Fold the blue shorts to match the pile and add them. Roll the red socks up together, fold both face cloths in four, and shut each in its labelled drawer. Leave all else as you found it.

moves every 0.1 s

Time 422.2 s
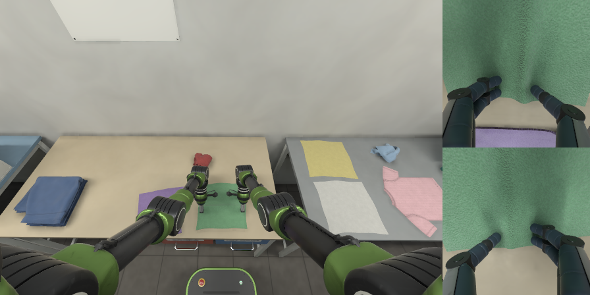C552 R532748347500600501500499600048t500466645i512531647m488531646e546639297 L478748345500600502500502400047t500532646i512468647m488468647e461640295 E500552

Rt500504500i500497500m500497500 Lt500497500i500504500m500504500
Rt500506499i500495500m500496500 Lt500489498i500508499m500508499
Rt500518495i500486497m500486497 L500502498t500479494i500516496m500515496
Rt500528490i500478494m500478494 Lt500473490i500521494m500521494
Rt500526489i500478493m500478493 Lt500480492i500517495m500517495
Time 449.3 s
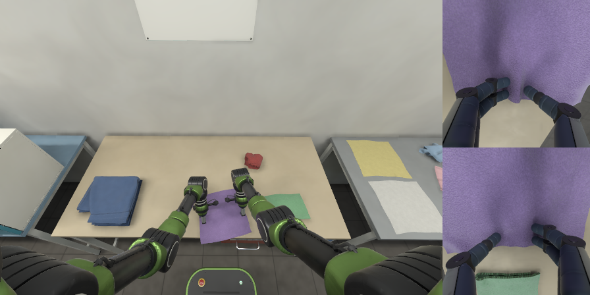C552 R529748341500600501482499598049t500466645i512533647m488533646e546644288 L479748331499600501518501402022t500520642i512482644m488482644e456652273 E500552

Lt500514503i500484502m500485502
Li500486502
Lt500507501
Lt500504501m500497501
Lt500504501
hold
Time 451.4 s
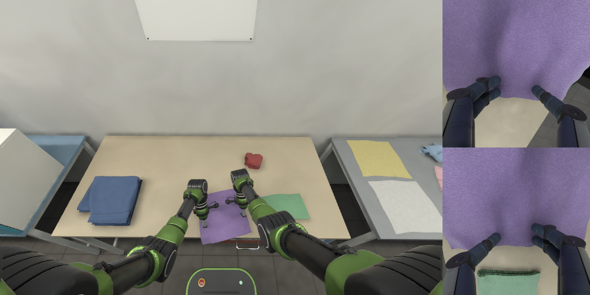C552 R530747339500600501477499597050t500466645i512533647m488533646e546646285 L480747326499600500523501403050t500534646i512467647m488467647e455653268 E500552

hold
hold
L500500499
hold
hold
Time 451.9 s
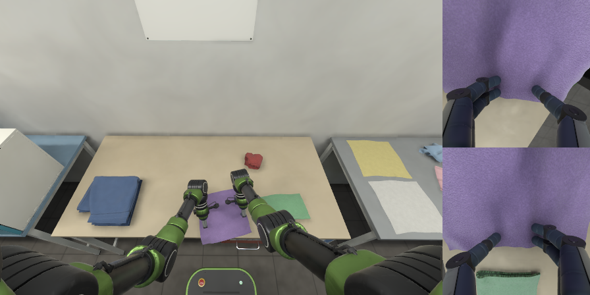C552 R529747339500600501477499597050t500466645i512533647m488533646e546646285 L480747326499600500523501403050t500534646i512467647m488467647e455653268 E500552

R500500499
R500501499 L500501499
R500502499 L500502499
R500502499 L500502499
R500502499 L500502499
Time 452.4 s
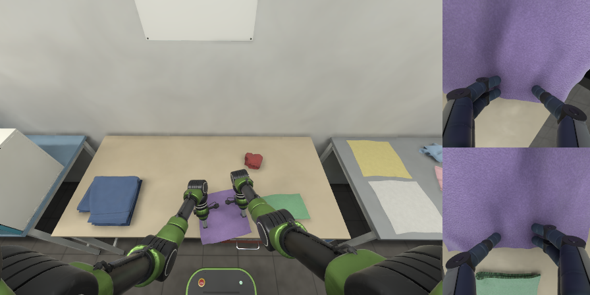C552 R529748339500600501477499597050t500466645i512533647m488533646e546646285 L480748326499600500523501403050t500534646i512467647m488467647e455653268 E500552

R500502499 L500502499
hold
hold
Rt500505499i500496500m500497500 L500502499t500495499i500504499m500504499
Rt500517496i500487498m500487498 Lt500483495i500513497m500513497
R500502499t500528490i500478494m500478494 Lt500472491i500522495m500521495
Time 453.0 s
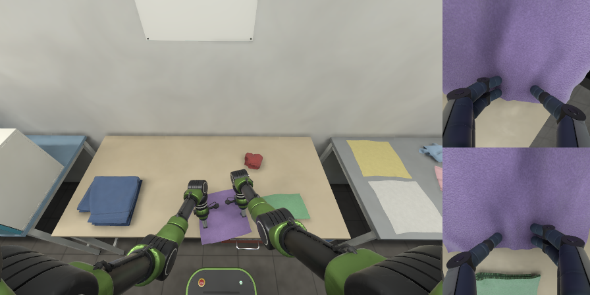C552 R529748339500600501477499597040t500472644i512529646m488529646e546645286 L480748326499600500523501403040t500528644i512471646m488471645e456653269 E500552

Rt500527490i500478494m500478494 Lt500473490i500522494m500522494
Rt500514496i500486497m500486497 Lt500486496i500514497m500514497
Rt500501503i500496501m500496501 L500500499t500519508i500488505m500488505
R501500498t500495505i500501502m500501502 Lt500528510i500480506m500480506
R500499499i500501502m500501502 L500499499i500481504m500481504
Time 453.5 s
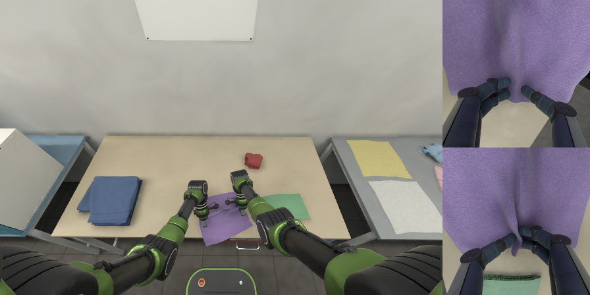C552 R529749339500600501477499597002t500492639i512511643m488512643e545645286 L480749326499600500523501403016t500516642i512483644m488484644e456653269 E500552

Rt500499502i500499501m500499501 Lt500514502i500486502m500486502
Lt500510501i500489501m500489501
Rt500502500i500498500m500498500 Lt500509501i500491501
R500500499t500502500i500498500m500498500 Lt500509501i500492501
Rt500500501i500499501m500499501 Lm500494501
